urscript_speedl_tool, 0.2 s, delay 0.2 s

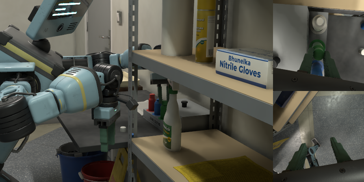R -82 441 1219, 1 100 0, -25 0 -97, 55. L 125 452 1806, 4 97 -23, -98 0 -18, 24. Base. Camera 576, 0 22 98, 100 -1 0

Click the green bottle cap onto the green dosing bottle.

speedl(in_tool([0.000, 0.000, 0.000, 0.00, 0.00, 0.00]), a=5) # right
rq_move(128) # right
speedl(in_tool([-0.007, 0.000, 0.036, 0.00, 0.00, 0.00]), a=5) # left
rq_move(255) # left
set_base([0.000, 0.000, 0.00])
